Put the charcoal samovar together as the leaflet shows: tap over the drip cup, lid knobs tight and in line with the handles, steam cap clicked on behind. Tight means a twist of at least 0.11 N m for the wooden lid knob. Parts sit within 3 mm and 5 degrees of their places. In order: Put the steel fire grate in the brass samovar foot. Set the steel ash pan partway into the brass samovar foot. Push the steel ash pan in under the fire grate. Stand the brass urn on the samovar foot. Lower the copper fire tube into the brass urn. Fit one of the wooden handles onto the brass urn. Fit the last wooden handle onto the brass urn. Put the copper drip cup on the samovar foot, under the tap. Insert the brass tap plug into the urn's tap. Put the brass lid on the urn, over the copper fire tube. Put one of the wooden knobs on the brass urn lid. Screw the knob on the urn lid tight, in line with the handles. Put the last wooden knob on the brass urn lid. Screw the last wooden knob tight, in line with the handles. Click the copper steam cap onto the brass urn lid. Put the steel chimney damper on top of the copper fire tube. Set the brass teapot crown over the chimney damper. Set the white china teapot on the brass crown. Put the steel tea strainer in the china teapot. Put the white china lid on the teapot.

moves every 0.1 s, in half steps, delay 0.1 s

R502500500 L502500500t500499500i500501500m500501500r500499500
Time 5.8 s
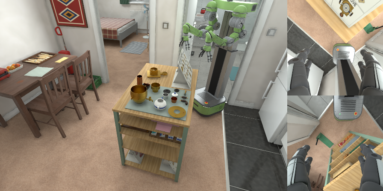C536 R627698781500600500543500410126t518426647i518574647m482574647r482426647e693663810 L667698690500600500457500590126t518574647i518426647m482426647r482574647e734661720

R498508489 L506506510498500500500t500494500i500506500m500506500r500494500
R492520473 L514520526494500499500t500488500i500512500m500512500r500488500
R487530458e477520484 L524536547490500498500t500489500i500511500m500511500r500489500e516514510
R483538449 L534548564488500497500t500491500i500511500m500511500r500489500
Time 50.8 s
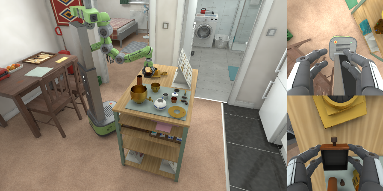C536 R509716646501600498596499471065t518459646i518539646m482540646r482459646e437678657 L389731752500600500559500419040t518528646i518472646m482472646r482528646e315679733

R523468610500488498500
R524472613500488498500
R524478613500486500500
R524484613500486500500
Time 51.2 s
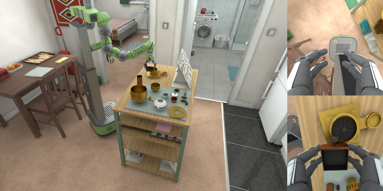C536 R515711669501600497598498480065t518459646i518539646m482540646r482459646e442675665 L389731752500600500559500419040t518528646i518472646m482472646r482528646e315679733

R525492611500486500500
R525500611500486500500
R524514605502488500500
R521524591502488499500
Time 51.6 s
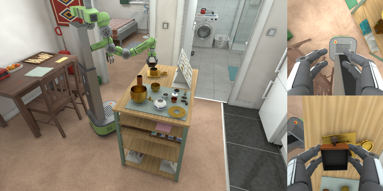C536 R520711692500600496599499489065t518459646i518539646m482540646r482459646e450674674 L389731752500600500559500419040t518528646i518472646m482472646r482528646e315679733

R519536568504490499500
R515544549506490499500
R512552528506492499500
R509556514504494499500
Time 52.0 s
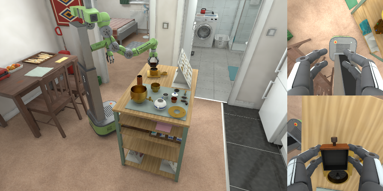C536 R524719703500600498600500496065t518459646i518539646m482540646r482459646e453675678 L389731752500600500559500419040t518528646i518472646m482472646r482528646e314679733

R504552501
R499540494
R498520491
hold
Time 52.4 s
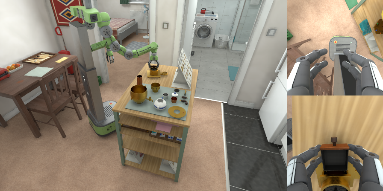C536 R525729704500600499600500498065t518459646i518539646m482540646r482459646e453678678 L389731752500600500559500419040t518528646i518472646m482472646r482528646e314679733

hold
hold
R498498500
hold
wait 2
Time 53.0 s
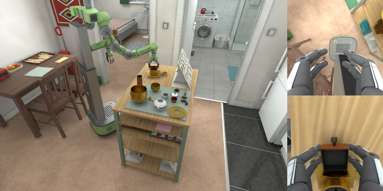C536 R525729703500600500600500498065t518459646i518539646m482540646r482459646e453678678 L389731752500600500559500419040t518528646i518472646m482472646r482528646e314679733

hold
hold
R497496497
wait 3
R498496491
R498496483500502500500
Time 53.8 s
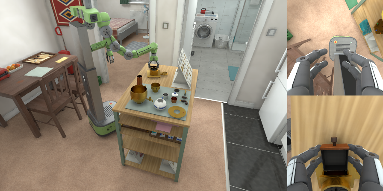C536 R524729703500600500600500498065t518459646i518539646m482540646r482459646e452678678 L389731752500600500559500419040t518528646i518472646m482472646r482528646e314679733

R497496477
R497496477
R497496479
R496498481
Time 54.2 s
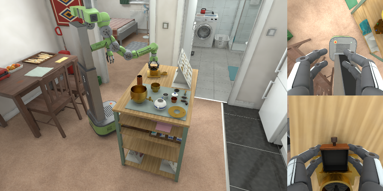C536 R524729699500600500600500497065t518459646i518539646m482540646r482459646e451679676 L389731752500600500559500419040t518528646i518472646m482472646r482528646e314679733

hold
hold
hold
hold
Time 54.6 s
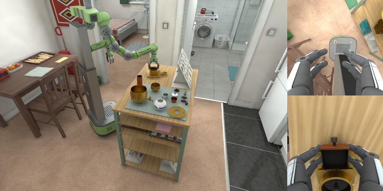C536 R524729697500600500600500497065t518459646i518539646m482540646r482459646e451679675 L389731752500600500559500419040t518528646i518472646m482472646r482528646e314679733

hold
R498498489
R498502481t500510499i500484497m500483497r500518497
R498502483t500503500i500494500m500494500r500506500
Rt500499500i500501500m500501500r500499500
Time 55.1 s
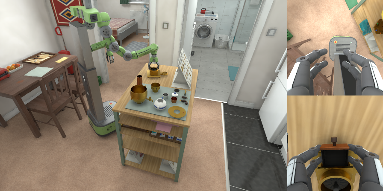C536 R524730694500600500600500497065t518458646i518539646m482540646r482459646e451679674 L389731752500600500559500419040t518528646i518472646m482472646r482528646e314679733

Rt500499500i500501500m500501500r500499500
Rt500498500i500502500m500502500r500499500
Rt500498500i500502500m500502500r500498500
Rt500495500i500506500m500506500r500495500
Rt500494500i500508500m500508500r500493500
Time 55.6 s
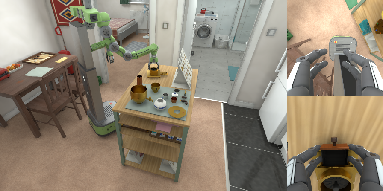C536 R524730694500600500600500497073t518454646i518543647m482544647r482455647e451679674 L389731752500600500559500419040t518528646i518472646m482472646r482528646e314679733

Rr500495500
Rt500498500
R499498504
R499498520
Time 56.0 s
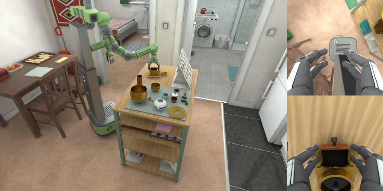C536 R524730694500600500600500497084t518450646i518549647m482550647r482450647e451679674 L389731752500600500559500419040t518528646i518472646m482472646r482528646e314679733

R500498543
R499500564
R499498574
R496498567
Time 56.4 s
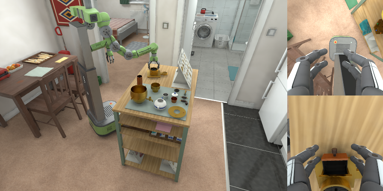C536 R525730704500600499600500497084t518450646i518550647m482550647r482450647e453678678 L389731752500600500559500419040t518528646i518472646m482472646r482528646e314679733

R490498551
R472498530
R454496512
R442498501
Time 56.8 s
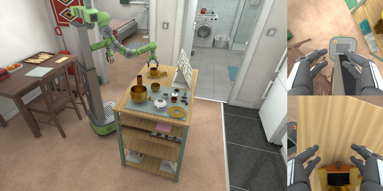C536 R521730713500600499600500497084t518450646i518550647m482550647r482450647e453677682 L389731752500600500559500419040t518528646i518472646m482472646r482528646e314679733

R446498493
R463498481
R481500467
R493500453
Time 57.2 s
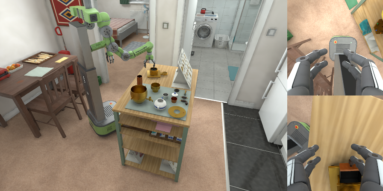C536 R512729710500600500600500497084t518450646i518550647m482550647r482450647e443682679 L388731752500600500559500419040t518528646i518472646m482472646r482528646e314679733

R497500446
R497500452
R497500462
R499498471
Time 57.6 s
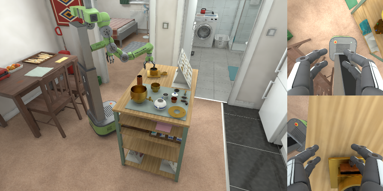C536 R512730701500600500600500497084t518450646i518550647m482550647r482450647e441684675 L389731752500600500559500419040t518528646i518472646m482472646r482528646e314679733

R499500477
R499500487m500499500
hold
hold
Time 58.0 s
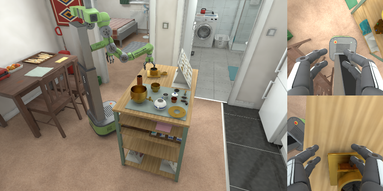C536 R512730698500600500600500497084t518450646i518550647m482550647r482450647e441684674 L389731752500600500559500419040t518528646i518472646m482472646r482528646e315679733

hold
R497476505
R498454510t500497500i500503500m500502500r500497500
R500440500500498500500t500492500i500509500m500508500r500491500
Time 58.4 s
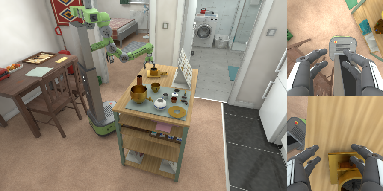C536 R512727699500600500600500497084t518450646i518550647m482550647r482450647e441684674 L389731752500600500559500419040t518528646i518472646m482472646r482528646e314679733

R498442481500496500500t500487500i500514500m500514500r500486500
R500444449500492500500t500486500i500516500m500517500r500484500
R499446418500488500500t500484500i500516500m500516500r500484500
R498452395500484502500t500490501
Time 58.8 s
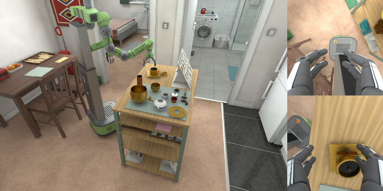C536 R512715692501600500600499501116t518434647i518566647m482567647r482434647e442680673 L389731752500600500559500419040t518528646i518472646m482472646r482528646e315679733

R498458388499484504500t500495500
R499462385499484504500t500499500m500501500
R499466385499484504500
R496468386497484503500
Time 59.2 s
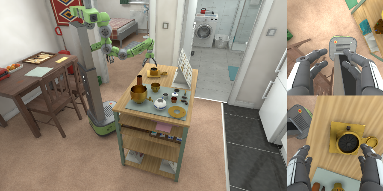C536 R512706667499600501599501514126t518426647i518574647m482574647r482426647e441671663 L389731752500600500559500419040t518528646i518472646m482472646r482528646e315679733

R496468386498484501500
R495468386498484501500
R493468385497484503500
R491468385497484503500
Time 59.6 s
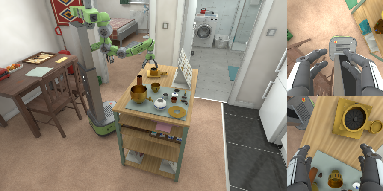C536 R511700643497600500597503525126t518426647i518574647m482574647r482426647e441663656 L389731752500600500559500419040t518528646i518472646m482472646r482528646e315679733

R490468387497482503500
R488468388497484503500
R483466389497484503500
R479468390498484501500
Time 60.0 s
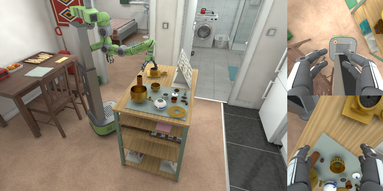C536 R509693620495600498593505537126t518426647i518574647m482574647r482426647e444655647 L389731752500600500559500419040t518528646i518472646m482472646r482528646e315679733

R477472390498484501500
R471478390498484501500
R467486389498484500500
R463496390499484498500
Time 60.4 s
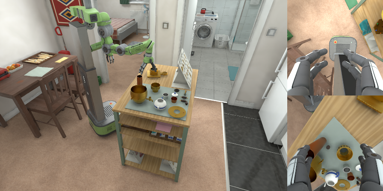C536 R504689599494600498589506546126t518426647i518574647m482574647r482426647e445650640 L389731752500600500559500419040t518528646i518472646m482472646r482528646e315679733

R460506392500486498500
R458514393501486496500
R456518393501486496500
R455520395501484496500
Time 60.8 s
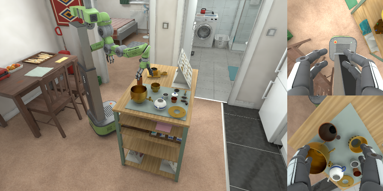C536 R495692574496600499583504556126t518426647i518574647m482574647r482426647e444650626 L389731752500600500559500419040t518528646i518472646m482472646r482528646e315679733

R454522399499486496500
R458522408499488494500
R465518424501490494500
R475512443501492496500
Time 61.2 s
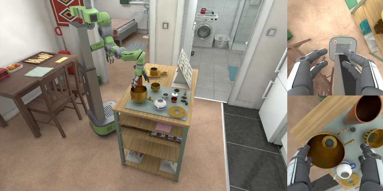C536 R488696556499600500577501563126t518426647i518574647m482574647r482426647e442650617 L388731752500600500559500419040t518528646i518472646m482472646r482528646e315679732

R482510463499494498500
R492504484
R497500497
R500498502
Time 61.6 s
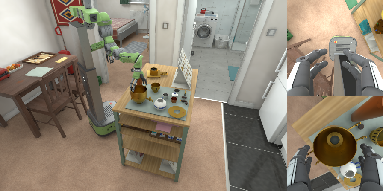C536 R484698549500600501575499566126t518426647i518574647m482574647r482426647e441649611 L388731751500600500559500419040t518528646i518472646m482472646r482528646e315679732

hold
hold
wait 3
R501498504
hold
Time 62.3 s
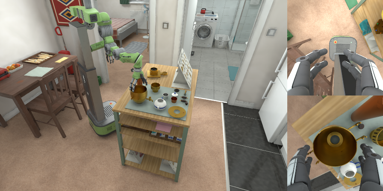C536 R485698549500600500575500566126t518426647i518574647m482574647r482426647e441649611 L388731752500600500559500419040t518528646i518472646m482472646r482528646e315679733

hold
hold
Rt500498499i500502499m500502499r500498499
Rt500491495i500509496m500509496r500491496
Rt500482488i500519489m500519489r500481489
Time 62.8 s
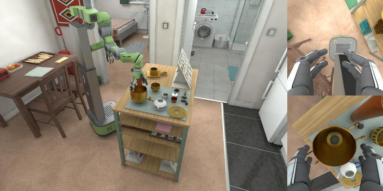C536 R485698549500600500575500566126t518425646i518575646m482575646r482425646e441649612 L388731752500600500559500419040t518528646i518472646m482472646r482528646e315679733

Rt500477483i500524484m500524484r500476484
Rt500483486i500519486m500520486r500481486
hold
Rt500497497i500505496r500495496
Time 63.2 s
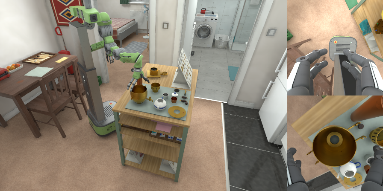C536 R485698549500600500575500566126t518401629i518599631m482600631r482401631e441649612 L388731752500600500559500419040t518528646i518472646m482472646r482528646e315679733

Rm500501499
hold
R498510501t500505504i500494504m500494504r500506504
R496532499m500494503
R496544499t500510508i500489506m500490506r500511506
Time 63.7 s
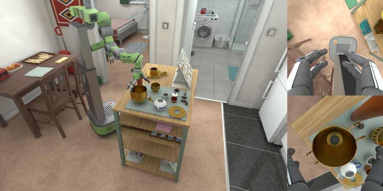C536 R485701549500600500575500566126t518403630i518598632m482597632r482402632e441651612 L388731752500600500559500419040t518528646i518472646m482472646r482528646e315679733

R498542500t500512510i500488508m500488508r500512508
R498530501t500512509i500488508m500488508r500512508
Rt500512508i500489507m500490506r500511507
Rt500512507i500487508m500489507r500513508
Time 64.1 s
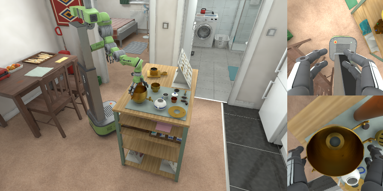C536 R484707549500600500575500566126t518415640i518586639m482586640r482414639e441654612 L388731752500600500559500419040t518528646i518472646m482472646r482528646e315679733

Rt500509505i500488506m500488506r500512506
Rt500508503i500489504m500488505r500511504
Rt500501500i500497501m500497501r500502501
Rt500505501i500487504m500487504r500513504
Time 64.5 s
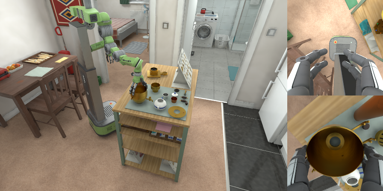C536 R484707549500600500575500566126t518425646i518575645m482576645r482425645e440654612 L388731752500600500559500419040t518528646i518472646m482472646r482528646e315679732

Rt500516504i500470507m500471507r500530507
Rt500525505i500458507m500458507r500543506
Rr500542506
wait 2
R507482506t500524505
R518462512
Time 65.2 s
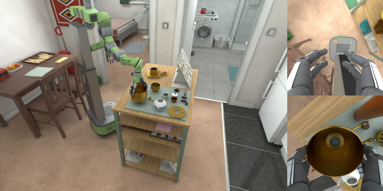C536 R484707549500600500575500566126t519426645i518573646m482574645r482427646e441654612 L388731752500600500559500419040t518528646i518472646m482472646r482528646e315679733

R543444527497498497500
R563434544495496495500i500461506m500462506
R577430564497494495500
R577434574497494495500
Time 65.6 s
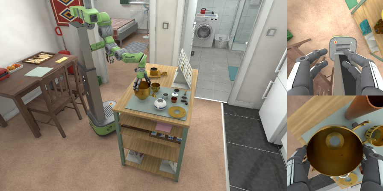C536 R494698555501600499574500567126t519426645i518573646m482574646r482427646e444651614 L389731751500600500559500419040t518528646i518472646m482472646r482528646e315679732

R573444581497494495500
R563454587499494496500
R553460595499492496500
R545464603501492496500t499525505
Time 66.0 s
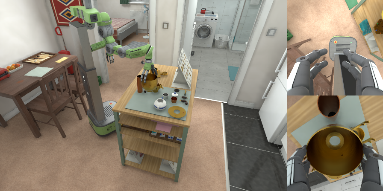C536 R511687575504600497570500571126t519426645i518573646m482574646r482427646e451648624 L389731752500600500559500419040t518528646i518472646m482472646r482528646e315679732

R533474611502492499500
R526478615502492500500e499496555
R517486617502492500500
R513488618502492500500
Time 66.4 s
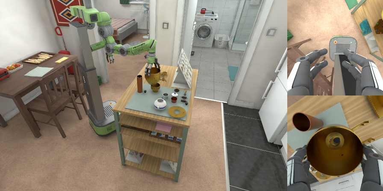C536 R517684595504600497567499574126t519426645i518573646m482574646r482427646e452648633 L389731752500600500559500419040t518528646i518472646m482472646r482528646e314679732

R511492618501492502500
R511492618501492502500
R509494617501492502500t499526506m501463506
R508496619502492500500
